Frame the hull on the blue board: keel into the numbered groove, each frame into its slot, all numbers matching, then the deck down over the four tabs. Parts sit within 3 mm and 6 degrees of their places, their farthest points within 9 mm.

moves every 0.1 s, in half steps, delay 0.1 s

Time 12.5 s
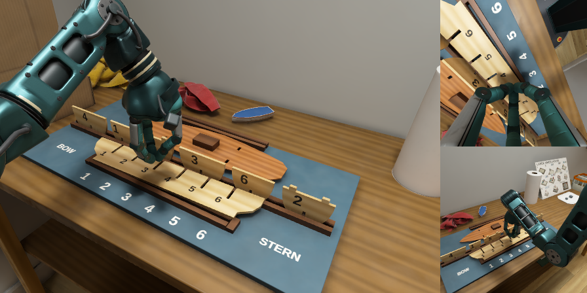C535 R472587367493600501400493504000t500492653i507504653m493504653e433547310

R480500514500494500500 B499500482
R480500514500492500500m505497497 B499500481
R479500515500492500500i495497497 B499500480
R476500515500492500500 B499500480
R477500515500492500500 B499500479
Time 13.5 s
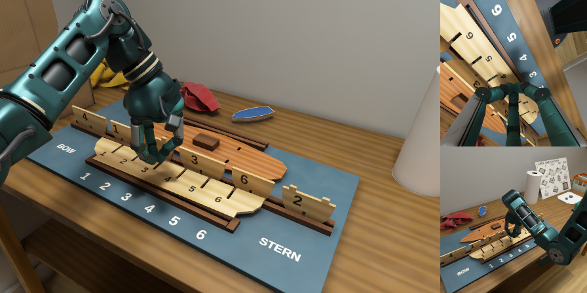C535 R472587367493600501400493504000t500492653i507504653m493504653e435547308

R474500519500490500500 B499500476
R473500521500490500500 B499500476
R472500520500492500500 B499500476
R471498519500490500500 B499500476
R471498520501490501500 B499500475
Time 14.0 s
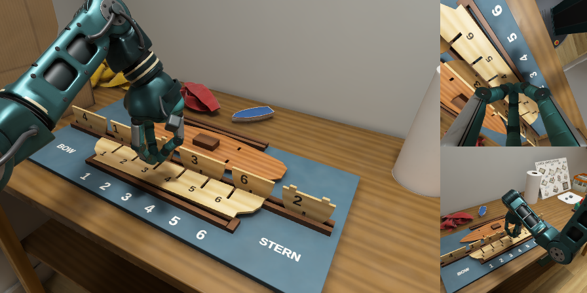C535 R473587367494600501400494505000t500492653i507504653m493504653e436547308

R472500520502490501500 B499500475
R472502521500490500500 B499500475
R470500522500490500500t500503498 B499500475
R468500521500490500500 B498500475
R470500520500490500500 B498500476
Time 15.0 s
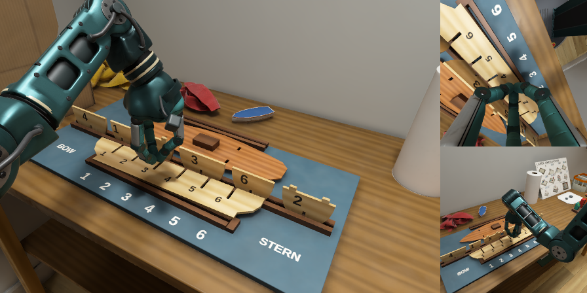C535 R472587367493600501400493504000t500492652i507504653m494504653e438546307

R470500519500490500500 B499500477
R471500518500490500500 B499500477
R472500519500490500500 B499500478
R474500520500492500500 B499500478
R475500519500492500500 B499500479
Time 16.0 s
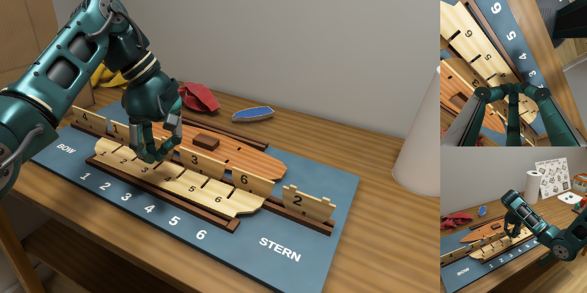C535 R472587367494600501400494504000t500492652i507504653m493504653e439546306

R476500517499492502500 B499500483
R477500515499492502500 B499500484
R478500513500492500500 B499500485
R481500513500494500500 B500500486
R481500513500494500500 B500500486
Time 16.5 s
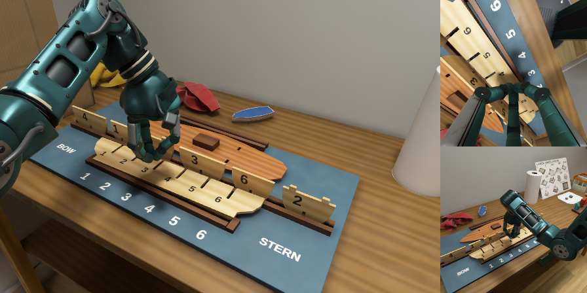C535 R471587368493600501400493502000t500492652i507504653m493504653e439545307

R484500512502494501500 B499500487
R484500512502494501500 B499500488
R485500510500496500500 B500500489
R485500510500496500500i496497497 B500500490
R487500509500496500500 B499500491
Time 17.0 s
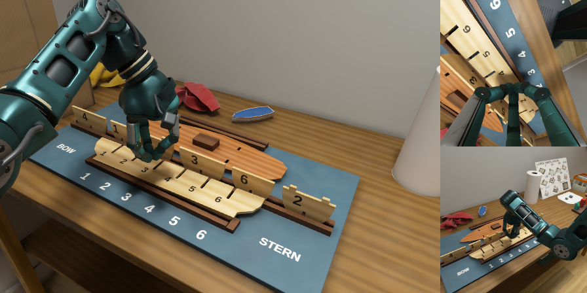C535 R470587368493600501400493502000t500492652i507504653m493504653e439545306

R488500507500496500500 B499500493
R488500507500496500500 B500500494
R490500506500496500500 B500500494
R493500504 B500500495
R495500505500498500500 B500500497
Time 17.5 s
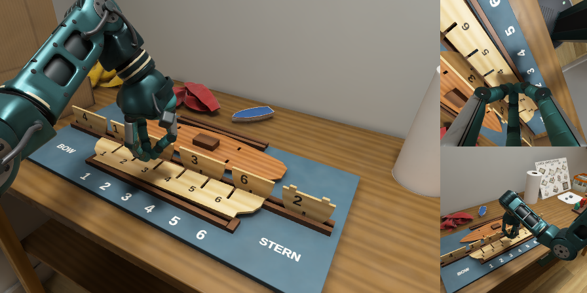C535 R469587369493600501400493501000t500492652i507504653m493504653e439545307

R495500505 B500500498
R495500503500498500500
R496500501
R496500501
hold
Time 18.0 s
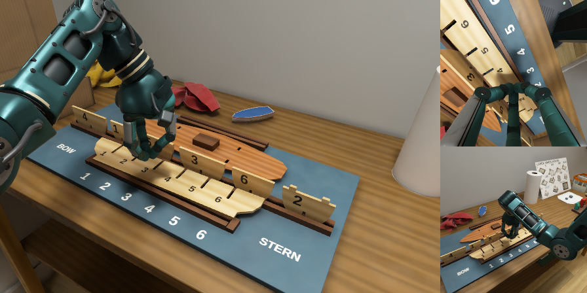C535 R468587369493600501400493500000t500492652i507504653m493504653e439545307

hold
hold
E508499
E530497
E562494
E595492
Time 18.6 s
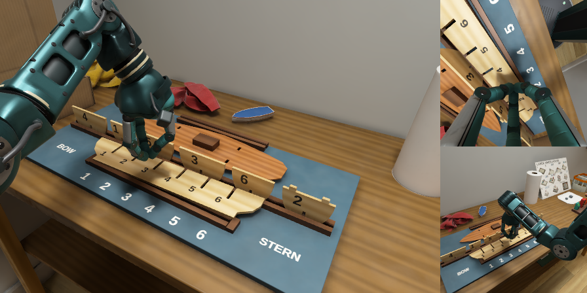C535 R468587369493600501400493500000t500492652i507504653m493504653e439545307

E619490
E629489
E623489
E603491
E569494
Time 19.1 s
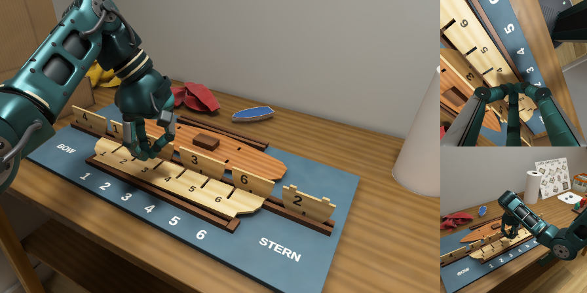C535 R468587369493600501400493500000t500492652i507504653m493504653e439545307

hold
hold
hold
hold
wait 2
R500500500500498500500
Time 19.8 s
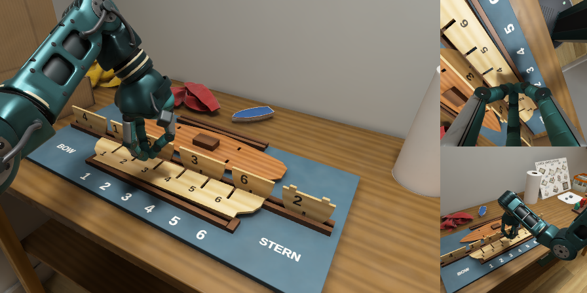C535 R468587369493600501400493500000t500492652i507504653m493504653e439545307

R498502501500492500500t500501499i497498498m502499498
R499504503502484499500t500495500i504502499m495503499
R498508505501468497500t500488500i510506500m489506500
R497510508501456497500t500487500i511507500m488507500
R496512511501450497500
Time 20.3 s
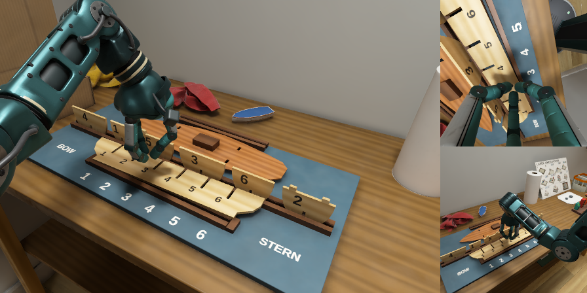C535 R468588370494600500402495482013t500485652i512507652m488507652e438545305

R496512511501448497500t500497500
R495512509502448499500m499501500
R495512509502448499500
R496512511501448497500i499500500
R498512510501448497500
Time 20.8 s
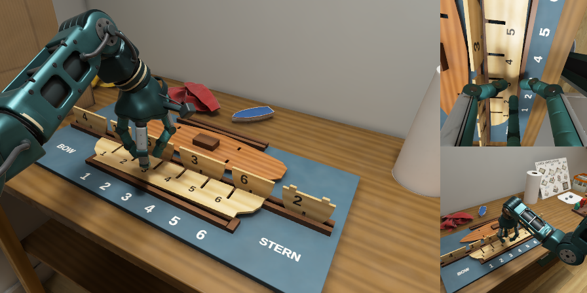C535 R467592373497600498422496437027t500479652i519511652m481511652e438546301

R497514508502450499500m501499500
R497516508500454500500
R498522505500470500500
R499524503500486500500
R500516500
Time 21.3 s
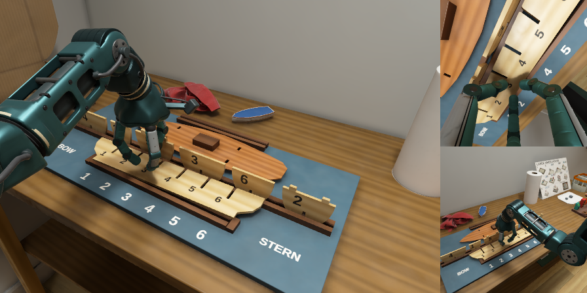C535 R466596375498600498451497413025t500479652i518510652m482510652e438547299

hold
hold
R499500498
hold
hold
R500506500
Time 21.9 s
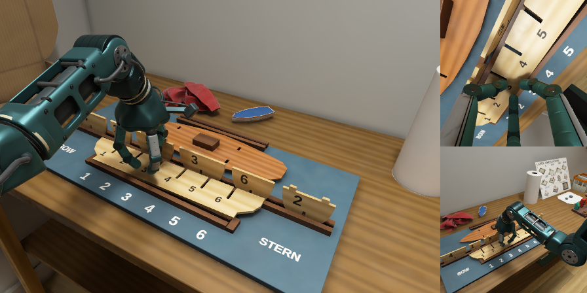C535 R466598375498600498452497412025t500479652i518510652m482510652e438547299

R498514501
R497516499
R500514500502498499500
R500512500
R500510500
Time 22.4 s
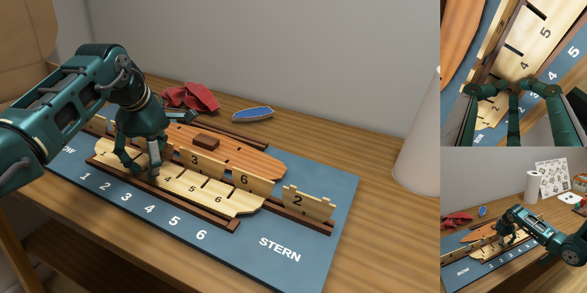C535 R466601375499600498453498412025t500479652i518510652m482510652e438547298

hold
R499504498i499499500m501500500
R497504495498502501500t500503499i494497498m506497498
R495504489t500507497i489494495m510494495
R491504487t500509497i488493494m512493494
